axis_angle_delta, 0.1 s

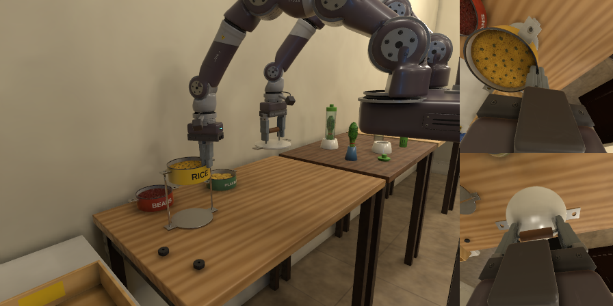R 470 26 232, 1 0 -100, -13 -99 0, 77. L 510 325 195, 1 0 -100, -92 -39 -1, 4. Base. Camera -89 888 444, 65 -72 -26, -75 -66 -3

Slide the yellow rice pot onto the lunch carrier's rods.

right position: 0.0 0.0 0.1; gripper: 6.7
left position: 0.0 0.1 -0.5; rotation: 0.80 -0.61 -0.04 0.6; gripper: 0.0
